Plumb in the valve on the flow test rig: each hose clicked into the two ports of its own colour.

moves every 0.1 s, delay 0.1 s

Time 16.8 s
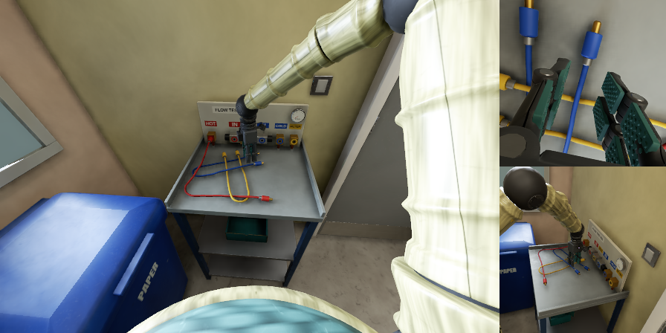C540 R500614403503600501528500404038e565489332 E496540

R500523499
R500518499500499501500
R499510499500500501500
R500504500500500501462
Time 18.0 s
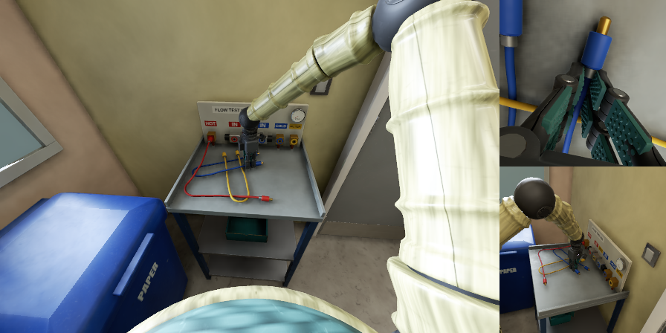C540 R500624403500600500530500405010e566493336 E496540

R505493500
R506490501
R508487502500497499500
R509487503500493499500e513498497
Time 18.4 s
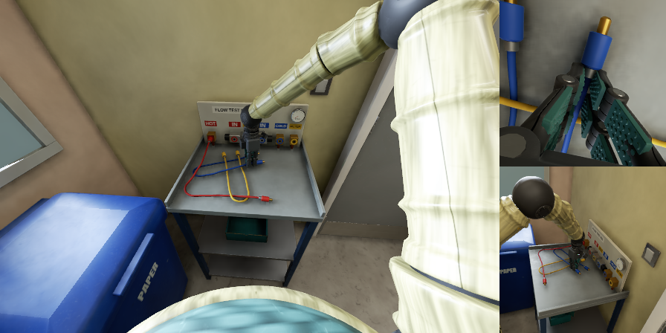C540 R501622403500600500530500405009e567492334 E496540

R510487504501485499500e519502499
R510489506501476499500
R510490507501470498500
R510491509501467498500e522509503
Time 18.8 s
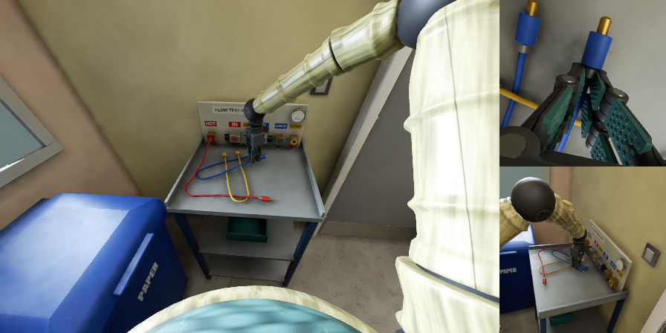C540 R506616406501600501556500417009e576492334 E496540

R510492510501465498500e525512504
R510494511502465499500e524513504
R509497512502466499500e522513504
R508498513502467499500e521514504
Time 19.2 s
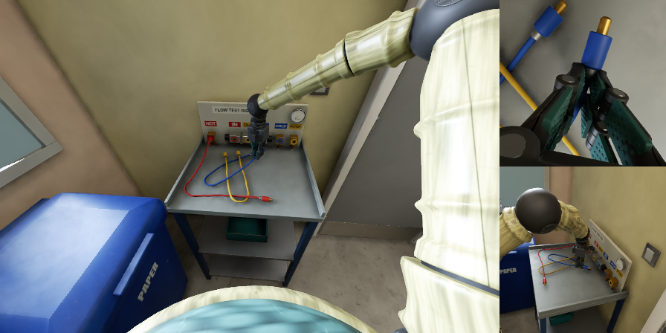C540 R510613410503600505590500456009e586498336 E496540

R508499514502472500500
R507501514502478500500
R506501512501487500500
R504502510
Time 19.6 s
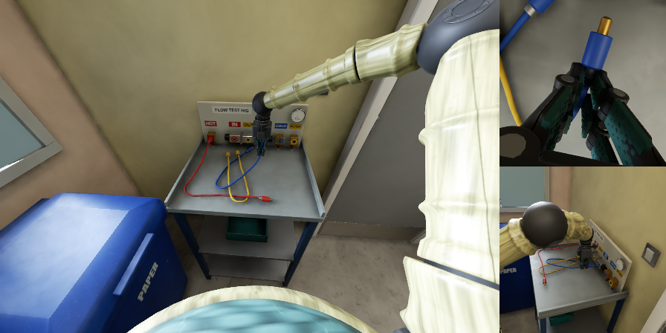C540 R514613416501600508600500492010e592503338 E496540

R503501508
R502500505
hold
hold
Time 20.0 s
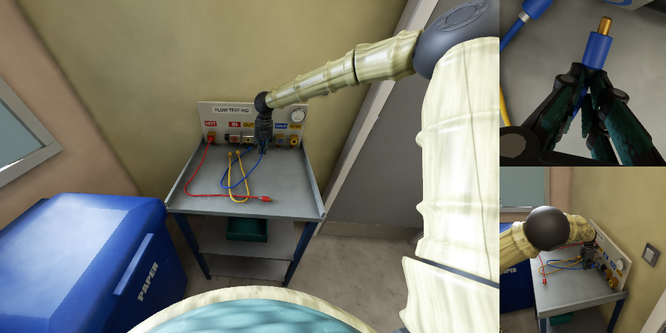C540 R515613419501600508600500494010e592504338 E496540

hold
R499498502499499500500
R498496505
R498497507499500500500
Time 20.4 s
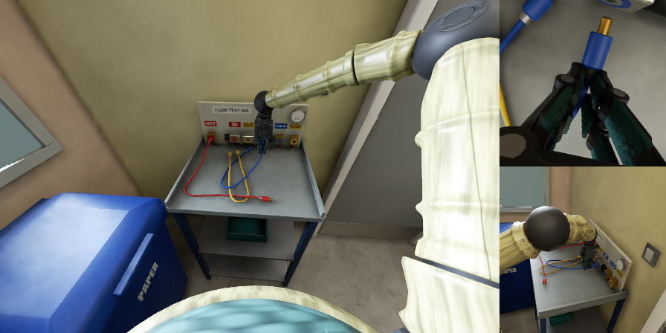C540 R515612420501600507600500494010e592505339 E496540

R498499507
R499501507e500507505
R500502507e501507505
R501502508e499505504
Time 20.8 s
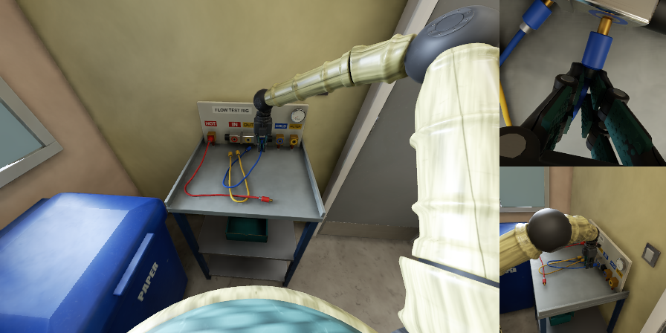C540 R514612423501600507600500494010e591506340 E496540

R501499510
R501499515
R502500520
R502500521
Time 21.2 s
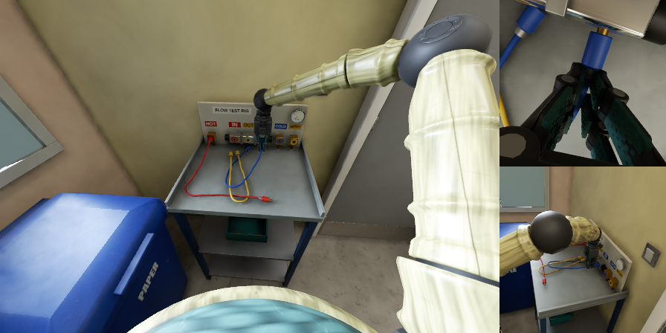C540 R515613426501600504600500494009e589509344 E496540

R502500523
R502500520
R502499518
R502499512
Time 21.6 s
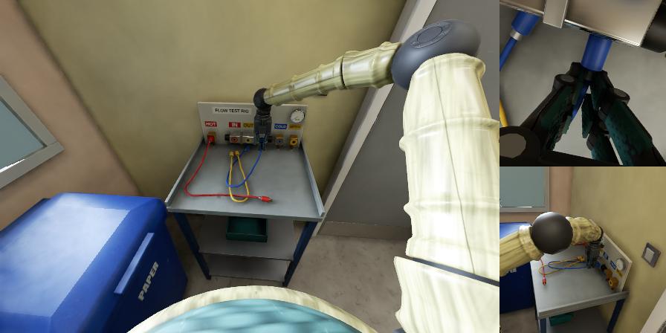C540 R515613428501600503600499494011e588511345 E496540

R501499506
R501499502
R500499500
R500499500e504499498
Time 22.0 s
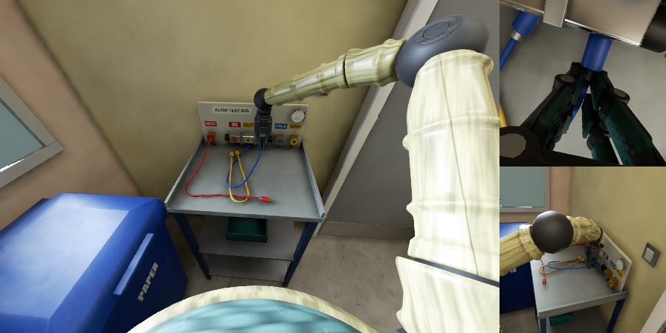C540 R515613427500600505600500494011e589509342 E496540

Re503500499
hold
hold
R500499500501500500527
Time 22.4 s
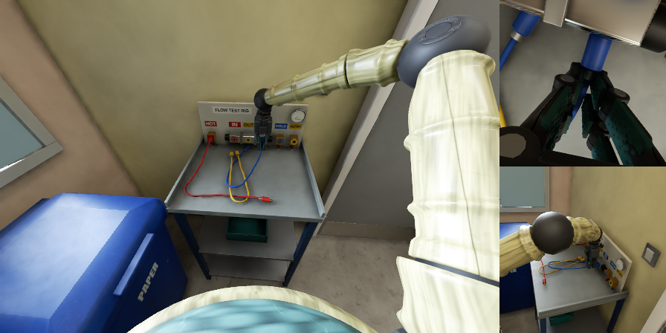C540 R515613427500600506600500494011e590509342 E496540

hold
hold
hold
hold
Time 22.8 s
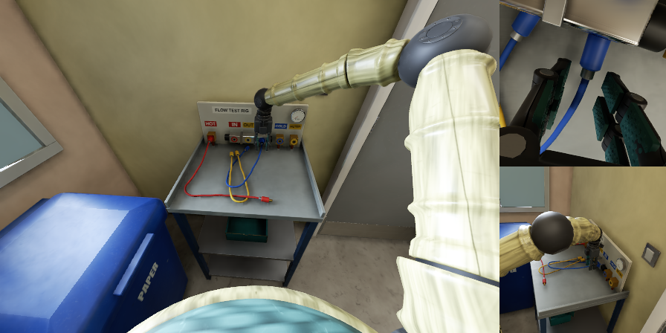C540 R515613427500600506600500494038e590509342 E496540

hold
R499496498
R499491496
R497482492
R493474488
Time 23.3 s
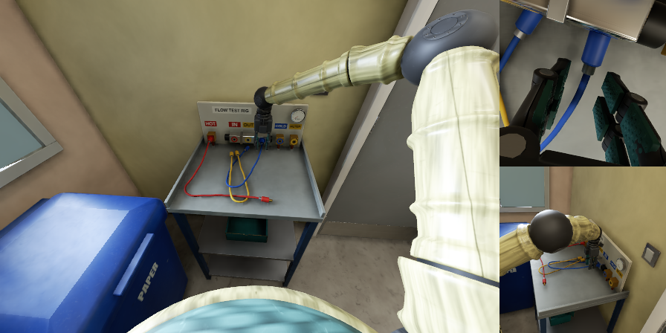C540 R514609425500600507600500494038e590506340 E496540

R482473487499498500500e495488493
R467481488498495500500e484495501
R458494491496492500500e475503509
R455506494495489500500e471511515
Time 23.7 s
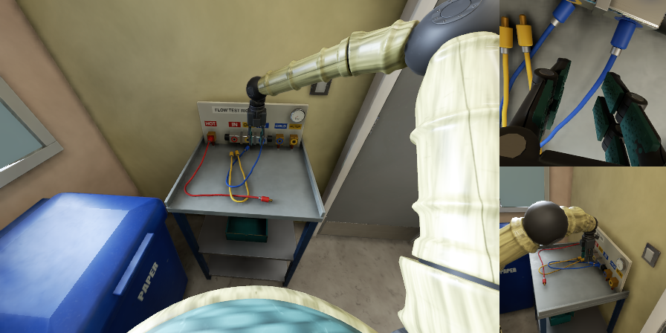C540 R502601420500600504600500501038e584503340 E496540

R459513495494487500500e472517518
R467517496494487500500e475519518
R476517497495489499500e482518514
R484513498497492500500
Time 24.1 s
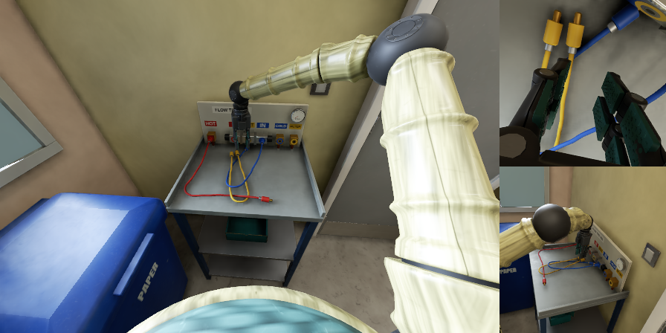C540 R489606418501600496598500517038e575509345 E496540

R492507499498496500500
hold
hold
hold
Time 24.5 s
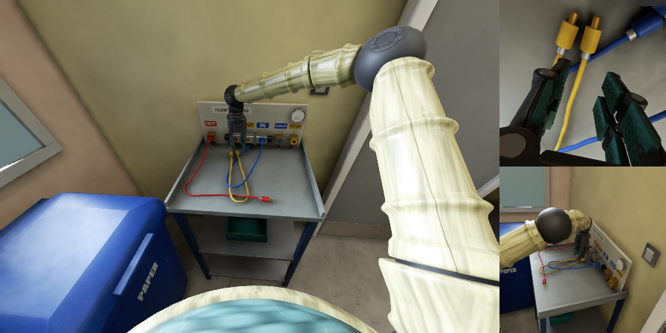C540 R485609418502600494597500523038e572512348 E496540

hold
R500507499500499500488
R500514499
R500522499500499500500
R500526500
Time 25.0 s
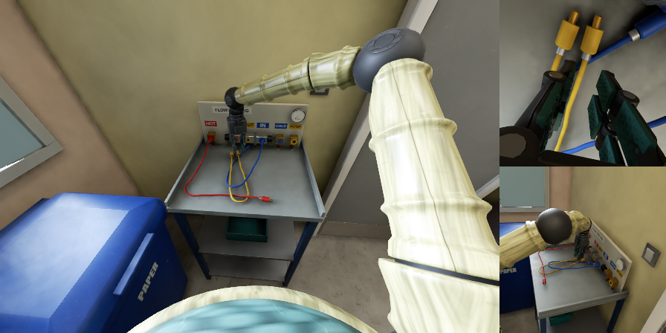C540 R486612417502600494597500524026e571514349 E496540

R500525499e500512506
R500520499
R500511499
R500505499
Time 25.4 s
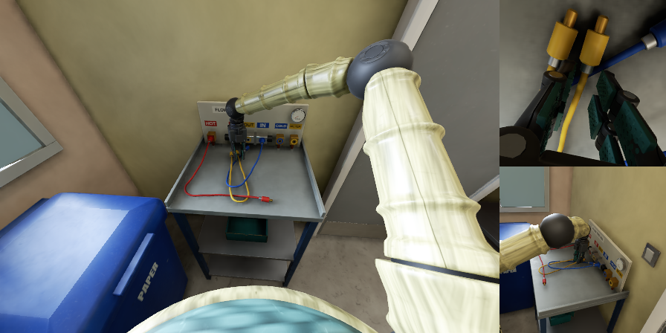C540 R486623417502600494597500524026e570518351 E496540

R499503499500499500474
hold
hold
hold
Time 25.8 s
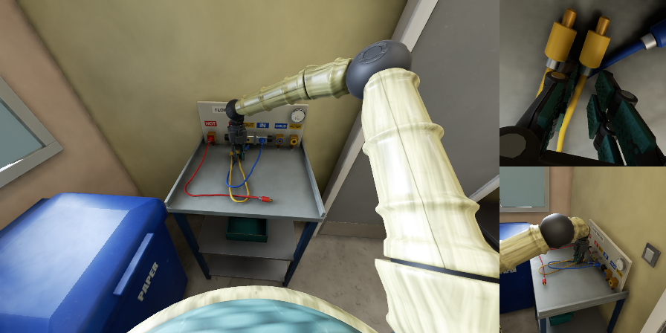C540 R486623417502600494597500525012e570518351 E496540

hold
hold
hold
hold
R499501500
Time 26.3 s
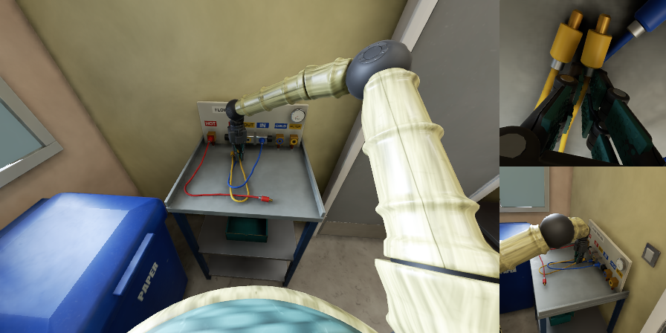C540 R486623417502600494597500525010e570518351 E496540

R500495500
R501486499
R503471499500501500500e507487493
R504457499500502500500e509483490
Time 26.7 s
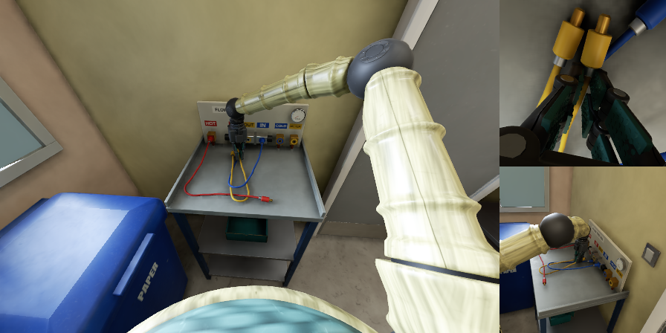C540 R486619417502600494597500525010e572515350 E496540

R507449500500503500500e509479487
R510448500500504500500e510477485
R522453498499505500500e518478483
R536463497499505500500e528482482
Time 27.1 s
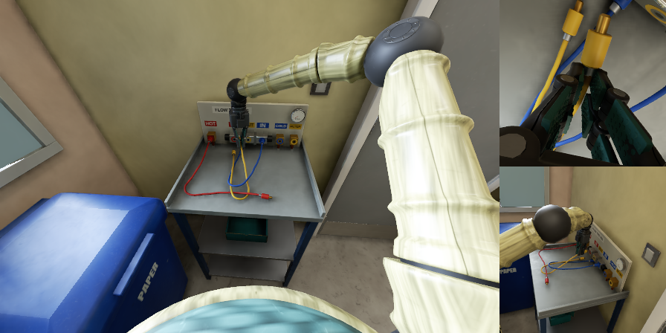C540 R489600417501600494598500520010e575508345 E496540

R548480496499505500500e537489483
R554495496499505499500e541495484
R556504495499505499500e542499485
R556505495499505499500e541500484
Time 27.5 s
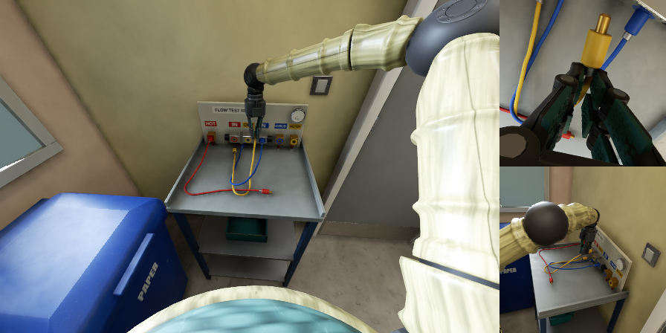C540 R511591415500600493599500512010e595503336 E496540

R556505495500506500500e540501483
R556505495500506500500e539503482
R556505495499505499500e537504482
R555508496499505499500e534506483
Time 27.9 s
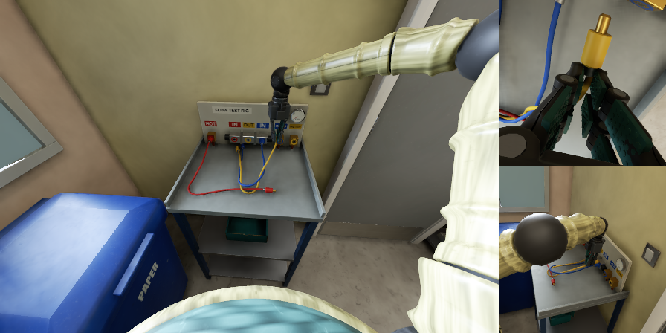C540 R536593414499600493600501503010e613504329 E496540

R550516499499505499500e529510488
R542525503500505499500e523514494
R527533507500503499500
R513534508500502500500
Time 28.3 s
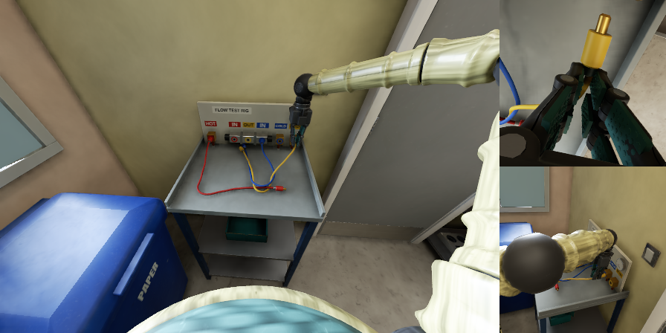C540 R554600414499600492600500496010e622508325 E496540

R504526507
R501516504
R500507502
R500502500
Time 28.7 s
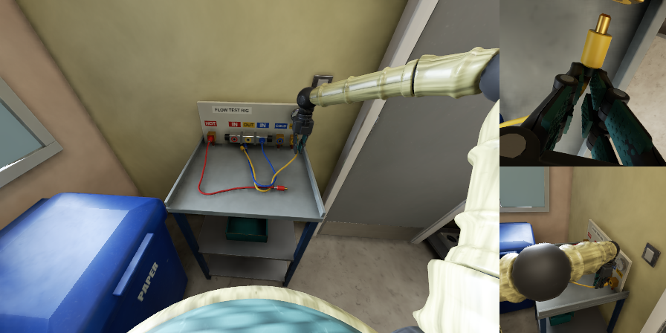C540 R558612417499600492600500494010e622513329 E496540

hold
hold
hold
hold
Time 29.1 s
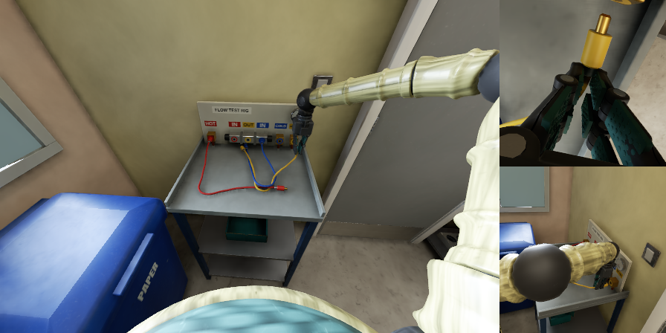C540 R558612417499600493600501494010e622513329 E496540

hold
hold
R498498503
R497497505
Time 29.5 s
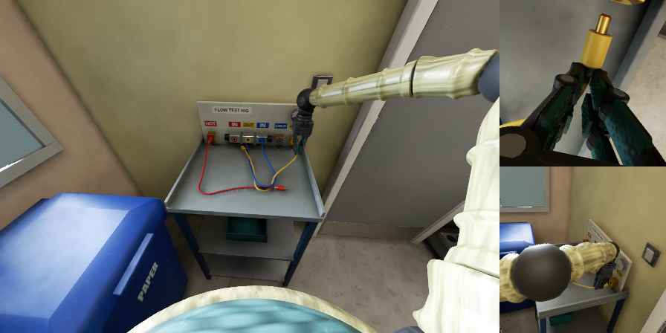C540 R558612417499600492600501494010e622513329 E496540

R498498506500500499500e497503505
R500499507
R500501507
R499502507
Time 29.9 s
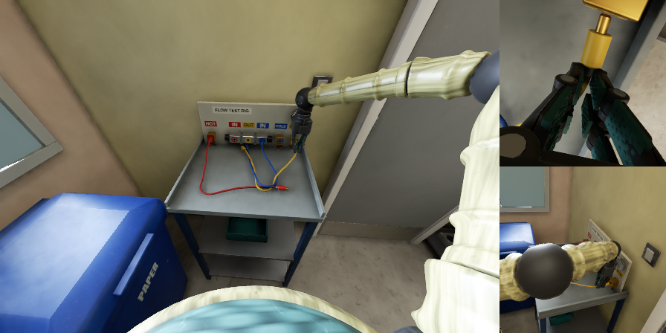C540 R558612420500600492600500494010e620514331 E496540

R499501508
R499500511
R500499516
R501499519
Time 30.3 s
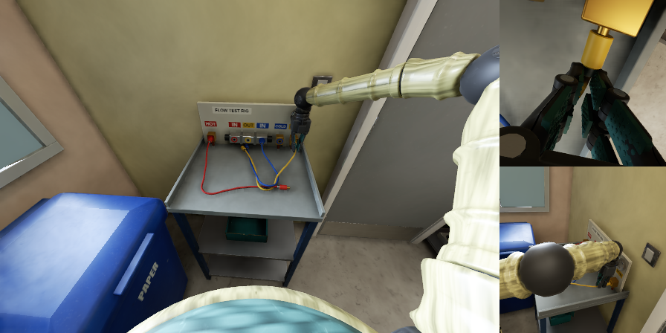C540 R557612423500600491600500494011e619515333 E496540

R502499522
R501500523
R501501520
hold
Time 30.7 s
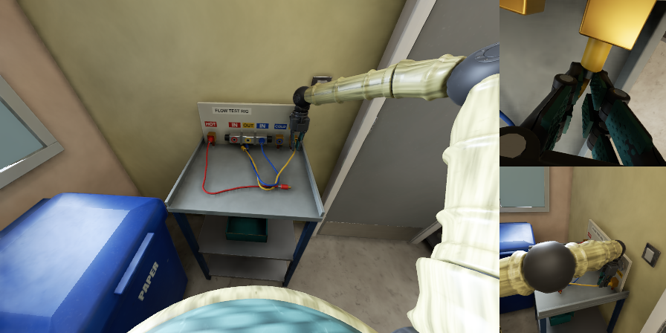C540 R557612426500599488600499494011e616517337 E496540

R501501513
R501501507e507498494
R500501503
R500501501
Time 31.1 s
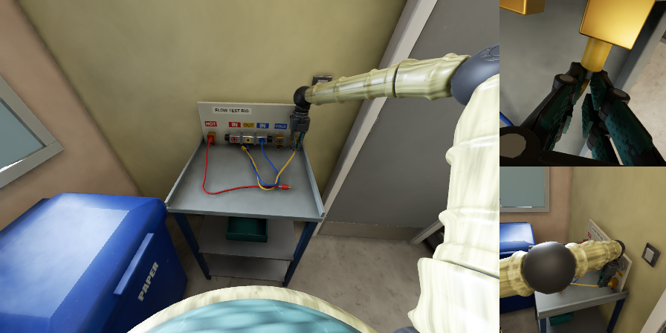C540 R557612425500599490600499494011e617516335 E496540

R500501500
hold
hold
hold
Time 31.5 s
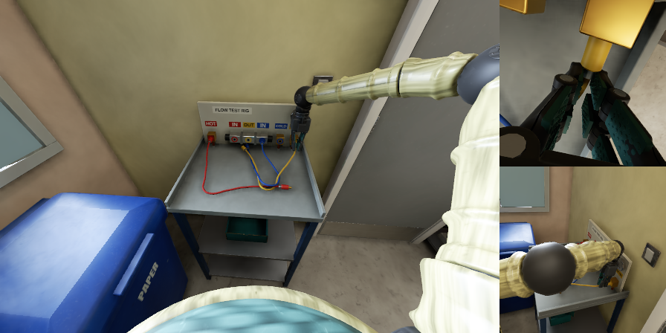C540 R557612424500600492600500494011e618515333 E496540

hold
hold
R500500500501500500527
hold
hold
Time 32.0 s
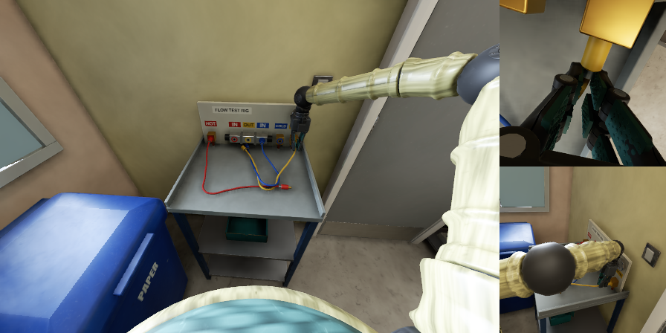C540 R557612424500600492600500494012e618515333 E496540

hold
hold
hold
R499496498
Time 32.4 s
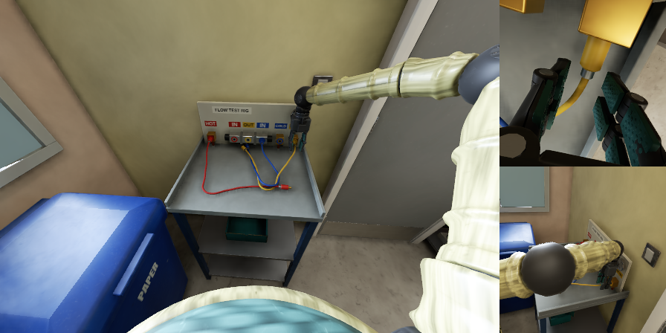C540 R557612424500600492600500494038e618515333 E496540

R499490496
R495481493500500500492
R487472490e499487492
R474472491500497500500e491487497
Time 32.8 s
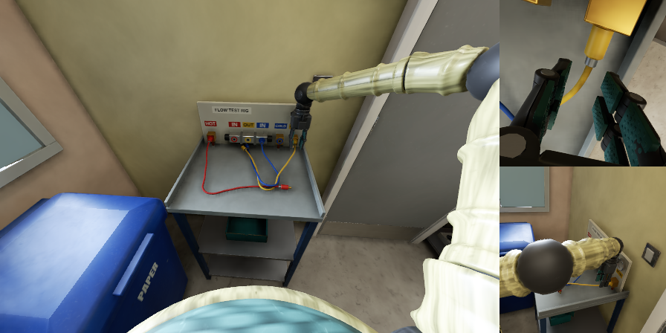C540 R556606422500600493600500494030e618512331 E496540

R459481495500494500500e479490507
R449493501500491500500e469496516
R446500505500488500500e465501520
R446503505500485500500e464504521
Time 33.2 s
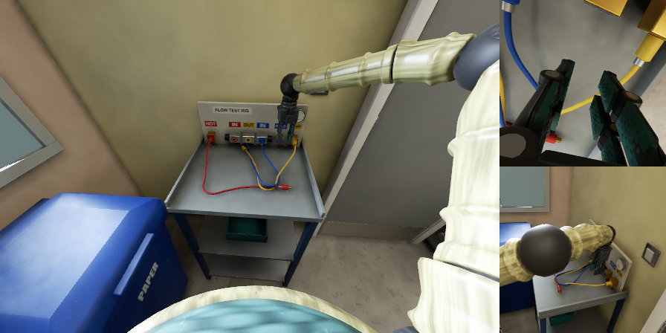C540 R538600420501600493600500504030e611508333 E496540

R446503505500485501500e464505520
R447505505500485501500e464507519
R448508505501485501500e465509518
R453512504501485500500e468511517
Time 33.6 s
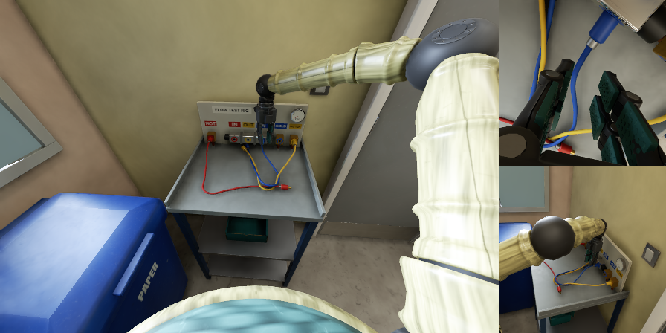C540 R512602423502600493595500530030e591511343 E496540

R461515504501486500500
R472515503501488501500
R482513502501491501500
R492507501501495501500
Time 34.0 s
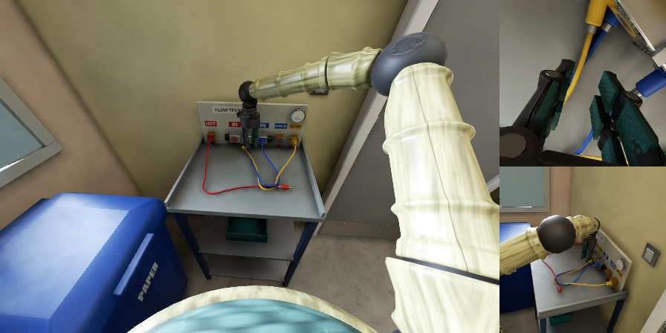C540 R499608424503600494589500546030e581516348 E496540

R497503499
hold
R500500500500500500500
hold
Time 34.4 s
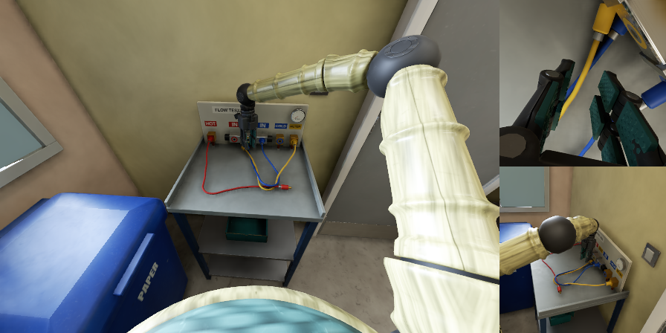C540 R498609424503600495588500548030e581516349 E496540

R500504500501501500500
R501511501502503501500
R502519501503504502500
R501527501504504502500e506510504
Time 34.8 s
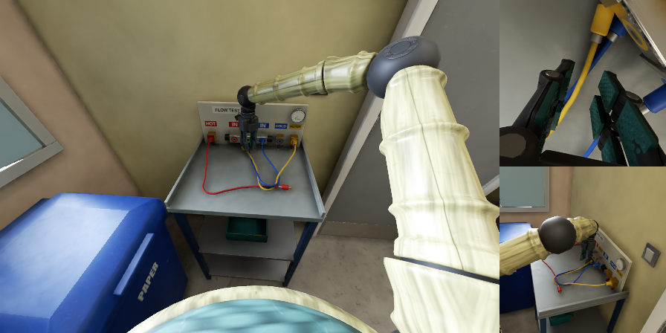C540 R498612424502600497589500545030e581516349 E496540

R500527501503503501500
R500521500
R500512500
R500505499
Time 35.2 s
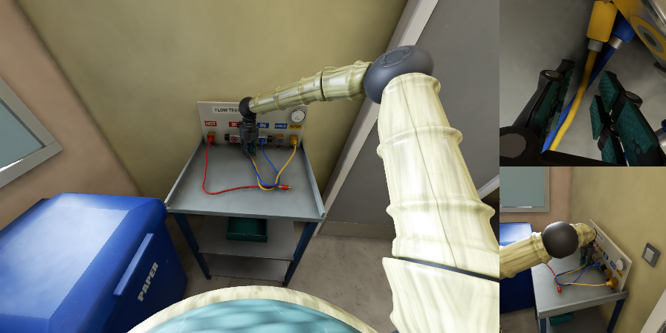C540 R499623425500600500591500542030e582521351 E496540

R500501500500500500476
hold
hold
hold
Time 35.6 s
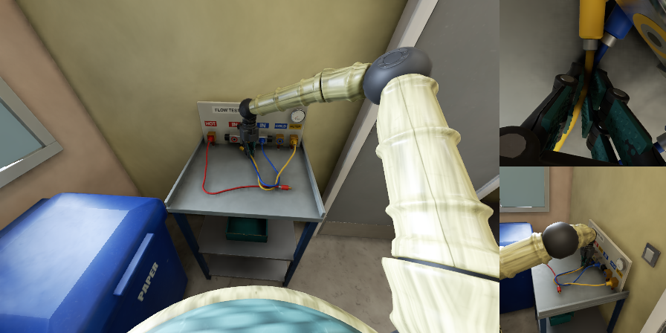C540 R499623425500600500591500542009e581521351 E496540

hold
hold
R499499496
R499498491
